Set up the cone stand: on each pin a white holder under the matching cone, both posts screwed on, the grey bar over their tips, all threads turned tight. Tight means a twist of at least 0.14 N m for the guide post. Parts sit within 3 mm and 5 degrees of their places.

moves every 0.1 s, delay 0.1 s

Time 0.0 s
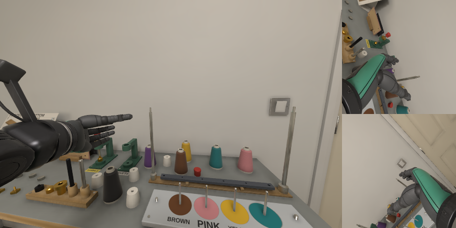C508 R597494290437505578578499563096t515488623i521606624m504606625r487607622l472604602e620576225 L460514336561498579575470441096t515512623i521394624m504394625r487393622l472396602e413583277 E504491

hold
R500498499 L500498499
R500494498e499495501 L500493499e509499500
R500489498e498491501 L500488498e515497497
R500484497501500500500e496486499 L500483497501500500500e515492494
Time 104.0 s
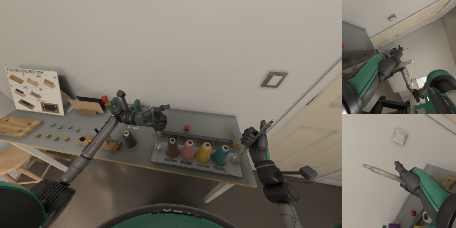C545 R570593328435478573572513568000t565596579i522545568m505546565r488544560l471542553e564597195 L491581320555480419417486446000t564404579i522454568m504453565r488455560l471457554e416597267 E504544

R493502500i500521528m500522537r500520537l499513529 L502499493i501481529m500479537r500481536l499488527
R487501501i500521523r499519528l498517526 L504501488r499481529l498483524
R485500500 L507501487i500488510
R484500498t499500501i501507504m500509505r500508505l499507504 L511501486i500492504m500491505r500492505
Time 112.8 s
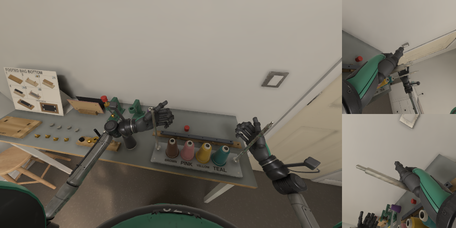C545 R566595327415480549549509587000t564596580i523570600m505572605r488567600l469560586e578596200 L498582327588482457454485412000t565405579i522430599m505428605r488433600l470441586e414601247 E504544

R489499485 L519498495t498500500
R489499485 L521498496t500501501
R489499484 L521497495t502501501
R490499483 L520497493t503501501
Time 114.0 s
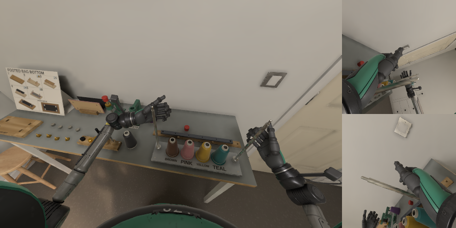C544 R579595323418477553552512585000t565595580i523570600m505572605r488567600l469560586e577595198 L492582337588482456453486413000t564404580i522430599m505428605r488433600l469440586e416601257 E504544

R539506492 L455499519
R534505490 L460499517
R520503493 L475499511
hold
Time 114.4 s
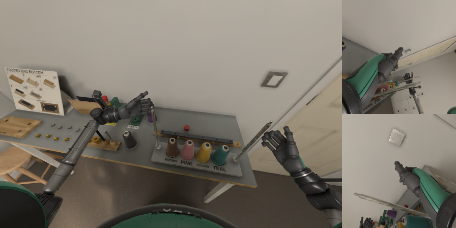C545 R594598319419477554552512584000t565595579i523570600m505572605r488567600l469560586e582594200 L474582345588481456453486413000t564404580i522430599m505428605r488433600l469440586e411597261 E504544

R501500500
hold
hold
hold
R499499500 Lt503503502i500499503m500501500
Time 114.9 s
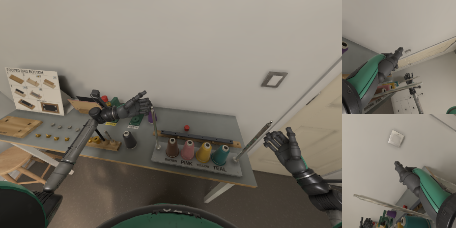C545 R595598319419477554552512584000t565595579i523570600m505572605r488567600l469560586e582594200 L473582345588481456453486413000t564404580i522430599m505428605r488433600l469440586e411597261 E504544

Lt512522515i499494515m500507496r500503498l501501500
Lt506553533i496480524m500518490r500513493l502507496
Lt477580541i494470519m500523478r501522480l505515491
Lt443585528i494474508m501520475r502522471l507519483
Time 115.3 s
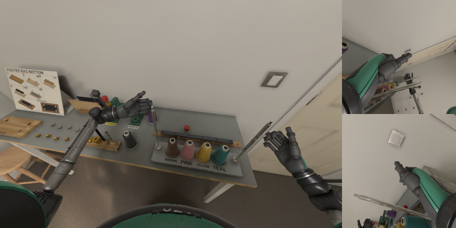C545 R594598319419477554552512584000t565595579i523570600m505572605r488567600l469560586e582594200 L474582345588481456453486413012t570454613i519408624m505445594r488447591l470448582e411597261 E504544

Lt452556511i498486500m501510485r502513476l509514481
Lt468529498i498495499m501502493l506505486
R500500500 Lt487511497i499499500m500502496r501501495l502501492
Ll502500495
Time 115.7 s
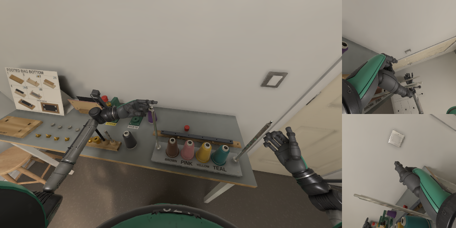C545 R594598319419477554552512584000t565595579i523570600m505572605r488567600l469560586e582594200 L474582345588481456453486413070t520509624i516394624m506455577r490459567l478461563e411597261 E504544

Ll501500497
Rt500500501i499500501 Lm500500499
Rt510484511i499504511m500495497r500498499
Rt508454530i496517523m500486491r500493494l501495498
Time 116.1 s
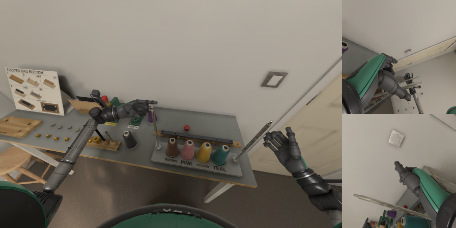C545 R594598319419477554552512584000t567592582i522571604m505571604r488566600l469560586e582594200 L474582345588481456453486413072t515513623i515395624m506456574r490460566l479461560e411597261 E504544

Rt485425541i494530521m500476478r501479481l504487492
Rt444411531i494528510m501477475r502478475l507482482
Rt449437515m501487481r502484476l510487479
Rt466468501i498505499r502491486l506493484
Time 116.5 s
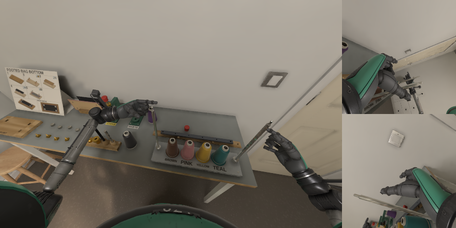C545 R594598319419477554552512584051t540508626i516603624m505546581r489545578l475544573e582594200 L474582345588481456453486413072t515513623i515395624m506456574r490460566l479461560e411597261 E504544

Rt490488497m500499496r501498492
Rt493495498i500501500m500499498r500499496l501499496
hold
hold
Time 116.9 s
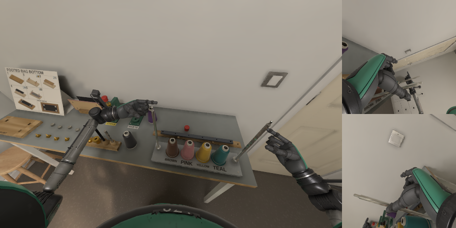C545 R594598319419477554552512584072t518488623i515606624m506544574r490540566l478539560e582594200 L474582345588481456453486413072t515513623i515395624m506456574r490460566l479461560e411597261 E504544

R506503505498499495500t498508501i500497501 L499505507503500505500t500497501i500503501
R512508511497497490500t499514502i500491502 L499512514506500510500t500491502i500508502
R511514518496496487500t500517501i500489501 L501520520508500513500t500489501i500513501
R506520521494495485500t500513500i500488500e527493518 L503527522509499516500t500489500i500514500
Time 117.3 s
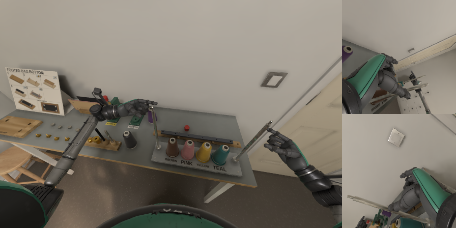C545 R598602324415489551550509586055t515501625i515597626m506543574r490540566l479539560e589593204 L473587350589495455455487412060t515504625i515403626m506456574r490460566l479461560e411595267 E504544

R502519518494495483500t500511500i500488500e526490515 L504526518510499517500t500489500i500511500
R499515514494495482500t500507500i500487500 L503521512510499517500t500488500i500511500
R496515513494496482500t500507500i500496500 L504519509510500517500t500487500i500506500
R494517514494496483500t501518498i501487499m500500498r500501498l500500498 L505520507511500517500i500505500
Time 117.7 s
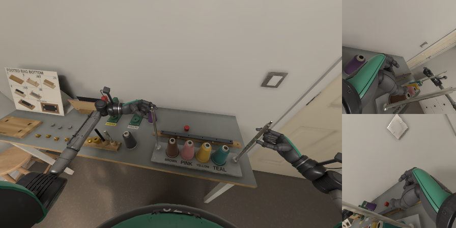C545 R597609329412512545546505589037t515511624i515583625m506543574r490540566l479539560e597591209 L475597356588520457458488410040t515492625i515417625m506456574r490460566l479461560e411592271 E504544

R492520516494495483500t500503500i500496500m501500500r500501500l501500500 L507522507511499517500t500497500i500504500
R492521518494495482500t500506499i500490499 L508524507510499517500t500502500i500501500e495496503
R492520516494495482500t499494501i499502501m500500501r500500501l500500501 L508525507510499517500t500495499i500507499m500500499r500500499l500500499
R491518514494495483500 L508525506510499517500t500499500i500501500m501500500r499500500l499500500
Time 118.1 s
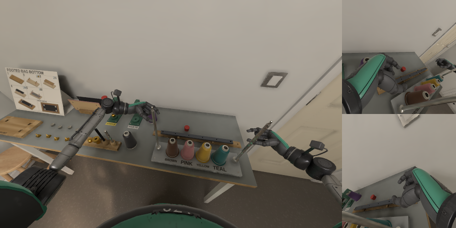C545 R594620336416541535539501592024t515520624i515575625m507543574r490541566l479539559e606585217 L478610359578550463461492408032t515486624i515422625m506456574r490460566l479461559e409590274 E504544

R490520514494496483500 L508522504511500517500t500495500i500505500l500500499
R489524513494496483500t500498500i500501500 L507521503511500517500t500501500i500498500m500500501r500500501l500500501
R490523510495496485500e513488518 L509526502510499517500i500498500l501500500
R492520507496497488500e510490514 L510533501510499516500
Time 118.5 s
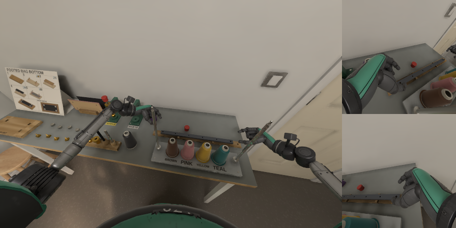C545 R590631342426562526532500595030t515516624i515578626m506543574r490540566l478539560e612581225 L481621361562573473463497407030t515484624i515423625m506456575r490460566l479461560e409589275 E504544

R495512503 L510530499509500514500
R498504500499499498500 L507523497507500511500
L503511498504499507500
hold
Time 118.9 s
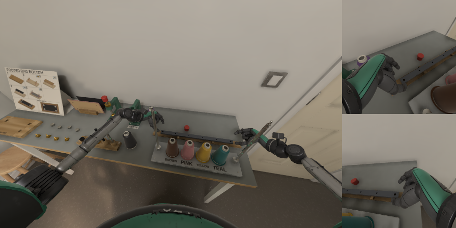C545 R589634342429567523531500595031t515515624i515578626m506543574r490540566l478539560e613580227 L483631361550584480464500407031t515485624i515422625m506456575r490460566l479461559e411590274 E504544

L500500500
hold
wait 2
R497506500t500506500i500494500 L503510498t500495500i500505500
R494513501 L506519496
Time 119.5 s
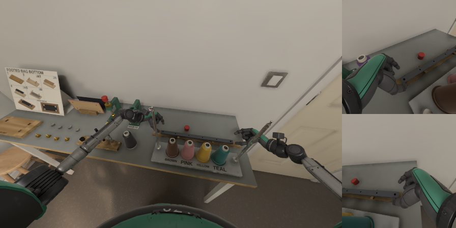C545 R589634342429567523531500595030t515516624i515578626m506543574r490540566l478539560e613580227 L483632361549585481464500407031t515485624i515422625m506456575r490460566l479461559e411591274 E504544

R492517501i500494500 L507523496
R492517502t500504500i500494500 L505520498t500496500i500504500
R494516502t500504500i500493500 L503512499i500504500
R495513501t500504500i500493500 Lt500497500i500504500
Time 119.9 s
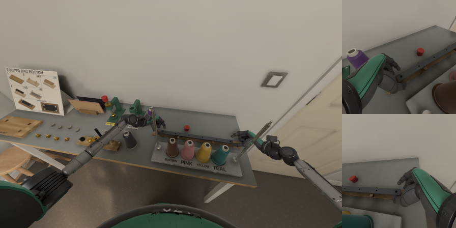C545 R586640343429567523531500595021t515521624i515571626m506543574r490540566l478539560e610584228 L485640360549585481464500407023t515480624i515427625m506456575r490460566l479461559e414593273 E504544

R498507500t500505500i500493500 Lt500497500i500504500
R499502500t500505500i500493500 Lt500497500i500504500
Rt500505500i501493500 Lt500496500i500504500
Rt500502500 Li500504500
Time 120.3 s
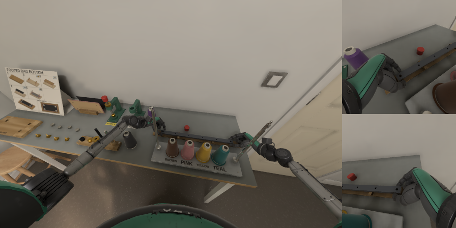C545 R585644343429567523531500595011t515527625i515563626m506543574r490540566l478539560e608586229 L486641360549585481464500407017t515476624i515432625m506456575r490460566l479461559e414593273 E504544

Rt501510497i502488496m500500499r500500499l501500499 Lt500496500i500504500
Rt502521493i503479491m500500497r500500497l501500497 Lt500496500i500505500
Rt503530488i505472486 Li500505500
Rt503529489i505474488m500500497r500500497l501500497 Lt500501500i500501500
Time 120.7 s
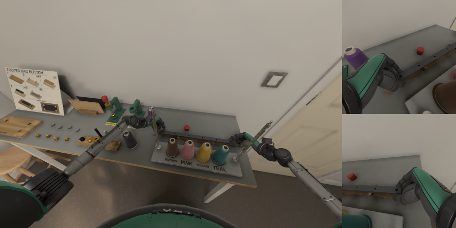C545 R584644343429567523531500595009t515528624i516559626m506544573r490540565l479539558e608586229 L486641360549585481464500407011t516472624i516436626m506456575r490460566l479461559e414593273 E504544

Rt503530489i505473487m500500497r500500497l501500497 Lt500490498i501510497m500500498r500500499l500500499
Rt503529489m500500497 Lt501479493i503520492m500500497r500500497l500500497
Rt504529489m500500497r500500497l500500498 Lt502472489i504526488m500500497
Rm500500497l500500498 Li505525489m500500497r500500497l501500497
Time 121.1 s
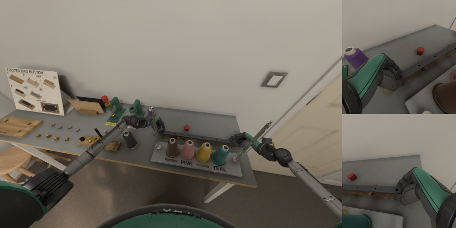C545 R584644343429567523531500595008t515529624i517559626m506544569r490540561l479539555e608586229 L486641360549585481464500407007t516470624i516439625m506456572r490460564l479461558e414593273 E504544

Rm500500497r500501497 Lt501479492m500500497r500500497l501499498
Lt501478491i502521490m500500497r500500497l501499498
Rm500500497l500501499 Lt502478491m500500497r500500497l500500498
Lm500500497r500500497l500500498
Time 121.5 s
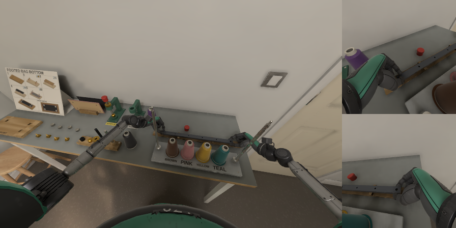C545 R584644343429567523531500595008t515529624i517559626m506544565r490541558l479539553e608586230 L486640360549585481464500407001t516466623i516444623m506456568r490460560l479460554e414593273 E504544

Rm500501498r499501499l500501499 Lt501479492
L499502498t500486495i502512495m500500501r500500501l500500501
L498501497t499501500i500497500m500499503
Rt504529489r500501499l500501499 L498501497t499511501i499486502m500499504r499499505l500501505
Lt499514502i499484502m500499504r499500504
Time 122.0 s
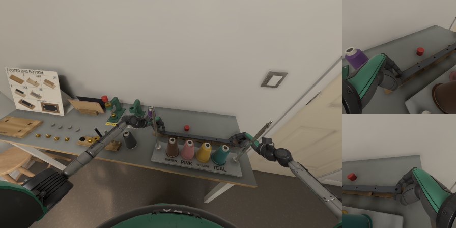C545 R584644343429567523531500595008t515529624i517559626m506545563r490542557l478540552e608586229 L486640360549585481464500407001t516465623i516443624m506456568r491460560l479460554e413593272 E504544

L499502499500500500500t498516502i499484502m500500502r500500504l500500504
L500502500t499507500i499495500m500500502
Lt500501500r500500502
Lt500498500i500502500
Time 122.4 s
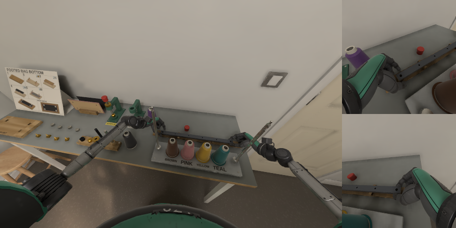C545 R584644343429567523531500595009t515529624i517559626m506545563r490542556l478541551e608586229 L485641359549585481464500407024t515480624i515427625m506455572r490460565l478461559e413593272 E504544

Lm500501501
hold
Lt500497500i500503500m500501501
L500501500t500494500i500506500
L501502501i500506500
Lt500495500i500506500
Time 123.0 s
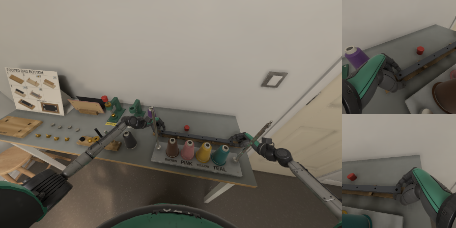C545 R584644343429567523531500595009t515529624i517559626m506545563r490542556l478541551e608586229 L485641359549585481464500407018t515476625i515430626m507456574r490460566l478461559e413593272 E504544

Lt500495500i500506500
Lt500495500i500506500
Lt500499499i500503499
Lt501489497i502512496m500500499r500500499l501500499
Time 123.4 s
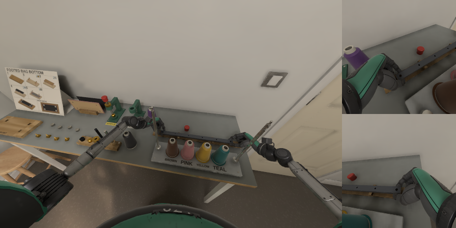C545 R584644343429567523531500595009t515529624i517559626m506545563r490542556l478541551e608586229 L486642360549585481464500407010t515471625i515436626m507456574r490460566l478461559e414593272 E504544

Lt502479492i504522491m500500497r500500497l501500497
Rt505529489r500501500 Lt503471489i505527488
Lm500500497r500500497
Lm500500497r500500497l500500498
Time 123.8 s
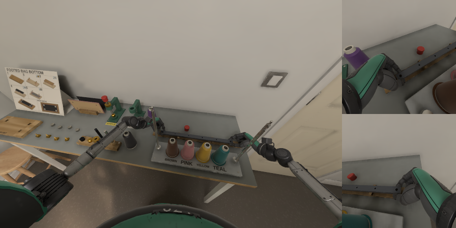C545 R584644343429567523531500595009t516529624i517559626m506545563r490543556l478541551e608586229 L486642360549585481464500407007t516470624i516438625m507456571r490460563l479461557e414593272 E504544

Lt501473489m500500497l501500498
Lm500500497r500500497l501499498
R500498500 L500498500m500500497r500499497l500499498
R500488500 L500488500
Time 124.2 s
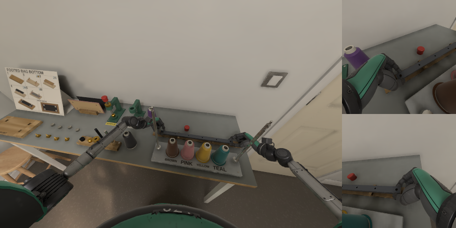C545 R584644343429567523531500595009t516529624i517559626m506545563r490543556l478541551e608586229 L485642360549585481465500406007t516469624i516438625m507456568r490460560l479460555e414593272 E504544

R500475500 L500475500m500500497r500499497l500500498
R500462499 L499462500
R500454499e524467495 L499454500500501500500
R500451500e524464497 L499451500m500499498r500499499l500499499
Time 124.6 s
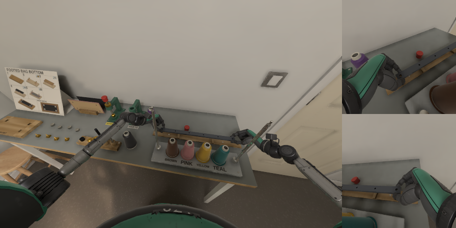C545 R584632343429567523531500595009t516529624i517559626m506545563r490543556l478541551e616576227 L485630360549585482465500406007t516469624i516438625m507456564r490459557l479460552e410591273 E504544

R501450500e520465497 L499451500
R501450500e516467497 L500450500
R500449500e513469497 L499450500r499498499
R500450500e510474497 L499450500
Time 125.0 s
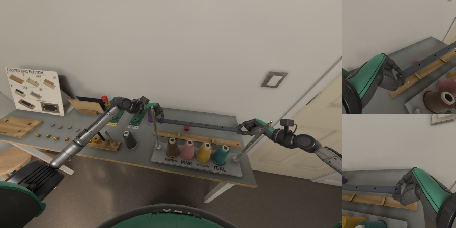C545 R584611343429567523531500595009t516529624i517559626m506545563r490543556l478541551e624562226 L486609360549585481464500407008t516469624i516438625m507455563r490458556l478459551e407586278 E504544

R500450500500500500500e506483496 L499450500
R500449500e503490496 L500450500
R501449499 L500450500
R501450499 L500450500
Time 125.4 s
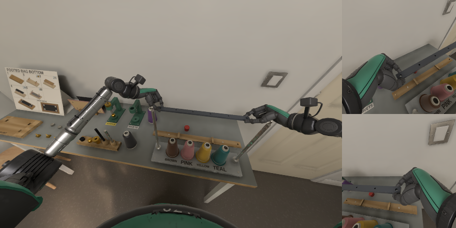C545 R584592343430567523531500595009t516529624i517559626m506545563r490543556l478541551e625556225 L485590360549585481464500407008t516469624i516438625m507455563r490457556l478459551e407581282 E504544

R500451498 L499450499
R499452492 L498452493
R498455483t505530489i504473488 L497455484
R496465470499500500500 L494466471499500500500
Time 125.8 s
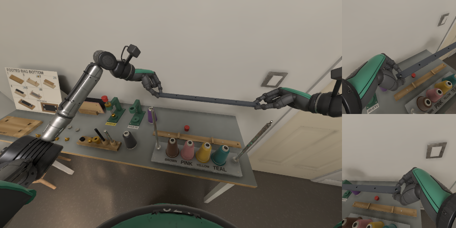C545 R584572341430567523531500595009t516528624i517559626m506545563r490543556l478541551e625556224 L485569358549585481464500407008t516469624i516438625m507455562r490457556l478459551e407574289 E504544

R494478459498500501500e487522477 L492478461498500500500
R493490453498500501500 L492490455498501500500
R493498454498500500500 L492498455498501500500
R495507465498500500500 L493507465498501500500
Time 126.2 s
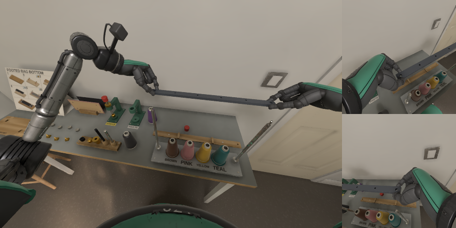C545 R581561324429567522531502595008t516529624i516560626m506545563r490543556l478541551e618568213 L483559341549585480464498407007t517469624i516438625m507455562r490457556l478459551e399573284 E504544

R497513480 L496513480
R500511492 L498511492
hold
R501502500 L500501501499500500500
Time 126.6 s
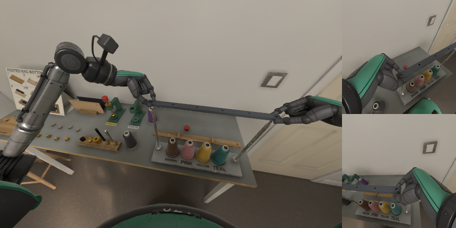C545 R580564316430568521531503595008t516529624i516560626m506545563r490543556l478541551e613572208 L481563333549585479464497407007t517469624i516438625m507455562r490457556l478459551e396574279 E504544

R501501500
L499501500
hold
hold
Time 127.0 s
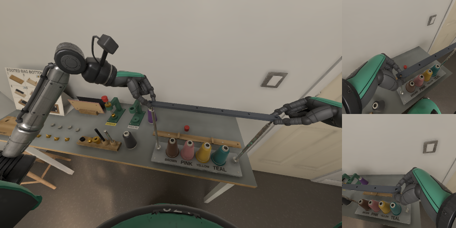C545 R580565316429568521531503595008t517529624i516560626m506545563r490543556l478541551e613572208 L481563333549584478464496407007t517469624i516438625m507455562r490457556l478459551e396574279 E504544

Lt499474490i504528488
Rt504528489i506472487
hold
hold
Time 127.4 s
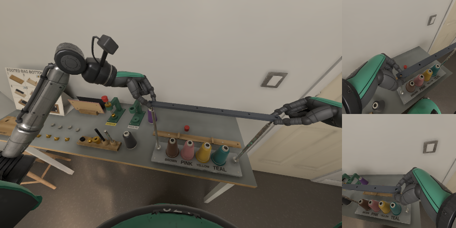C545 R580565316429568521531503595008t516529624i515560626m506545563r490543556l478541551e613572208 L481563333549584478464496407008t517469624i518437626m507455562r490457556l478459551e396574279 E504544

R501502501 L500502500
R502504503 L500504500
R502504503
hold
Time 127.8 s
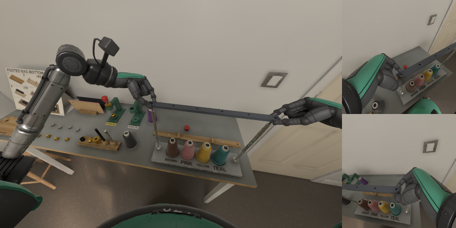C545 R580566317429568521531503595008t516529624i515560626m506545563r490543556l478541551e613572208 L481564333549584478464496407008t517469624i518437626m507455562r490457556l478459551e396575278 E504544

R501502500 L500502500
R501503500 L500504500
R500505500 L499506500
R500506500 L499506500
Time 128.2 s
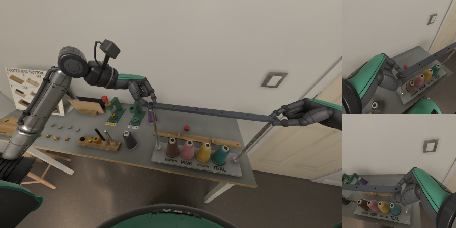C545 R580567317429568521531503595008t516529624i515560626m506545563r490543556l478541551e613573207 L482565333549584478464496407008t517469624i518437626m507455562r490457556l478459551e396575278 E504544

R501506500 L500506500
R501506500 L500506501
R501505500 L500505501
R501505500 L499505500
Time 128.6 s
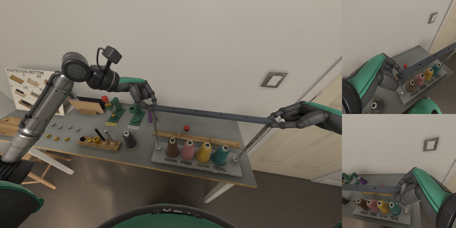C545 R580570317429568521531503595008t516529624i515560626m506545563r490543556l478541551e612573207 L482568333549584478464496407008t517469624i518437626m507455562r490457556l478459551e396576276 E504544

R501505500 L499505500
R500504500t503529489 L499504500
R501502500 L500503500
hold
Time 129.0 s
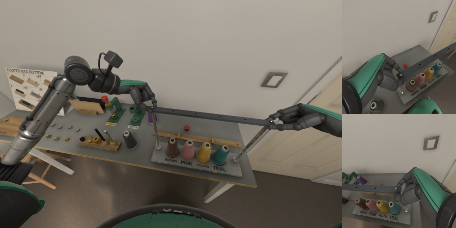C545 R580572317429568521531503595008t516529624i515560626m506545563r490543556l478541551e611574206 L481570333549584478464496407008t517469624i518437626m507455562r490457556l478459551e395576275 E504544

hold
Rt503524491i505475489 L499499500t500478492i502525490
Rt501510497i502489496 Lt499490498i500511497
R502499500t500499500i500501500 L499498501t500501500i500499500
R504497499 L497496501
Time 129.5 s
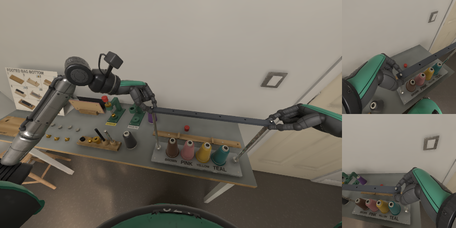C545 R581572317429568521531503595009t516528624i516560626m506545563r490543556l478541551e611574206 L481570333549584478464497407008t518469624i517437626m507455562r490457556l478459551e395576275 E504544

R511490497t500499500i500502500 L492488503t500501500i501499500
R517485495500499500500t500499500i500502500e504496501 L488483506t499502500i500498500
R520496496500494500500t500496500i499504500m500500501 L486497508500504499500t499504500i500496500m500501502r500501502l500501502
R519513500500489500500t499492500i499510500m500500502r500500503l501498503 L487518509500507499500t498509500i498491500m500501506r500502504
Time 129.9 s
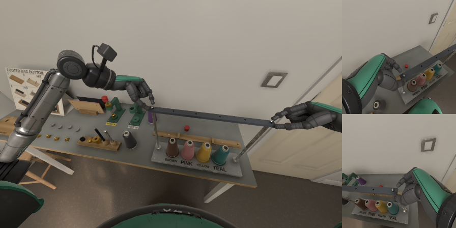C545 R585568315429568521531503595012t516527624i516562626m506545563r490543556l478541551e612573206 L478566334549584478464497407011t518471624i518435626m507455562r490457556l478459551e395575276 E504544

R513526507501485500500t500488500i500514500m500499507r500498506l501498505 L492536508500509499500t498513500i498487500m500500507r501503505l501502505
R508534511501482500500t500490500i500513499m500499504r500499504l500499504 L497545507500511499500m500500506r500501506l501501503
R505539514500481500500t500495500m500499507r500498505l500500502 L500550506501512499500i499494499m499500506r500500504
R504542514500482500500m500500506l500500502 L501551505501512500500r500499503l500500502
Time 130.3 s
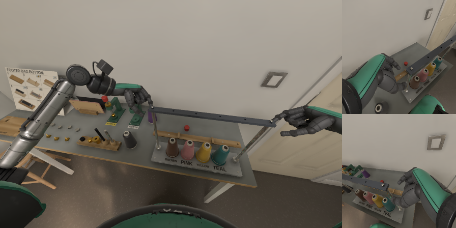C545 R591579318426567503507502600031t515515625i515578626m506544568r490542561l478539555e616572214 L475581338546584471450497414031t515484624i516422626m507456570r490459562l479461556e395580270 E504544

R502542513501482500500r500498503 L502551504500512500500r500500502
R501542512501482500500r500500502 L502550503500512499500m500500501r500500502
R499544511501482500500r500500502l501500502 L502550502501512499500l500500502
R497546509501482500500 L503550501501511499500r500501501
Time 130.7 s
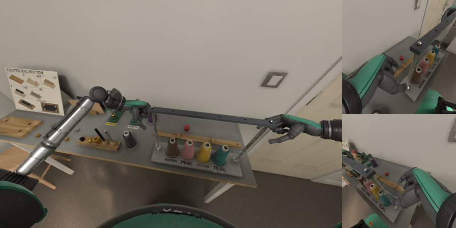C545 R592598322427567483480502598033t515514625i515580625m506544574r490540565l478539557e619572227 L475603339542583463435498424032t515486624i515420625m506456574r490459565l478461558e400585269 E504544

R495545507501482500500 L505550499501510499500
R492543504501482500500l500500501 L506548498501510500500l501500501
R488543500501482499500l500500501 L505541497501509500500
R486542496501483499500 L504531497500506500500
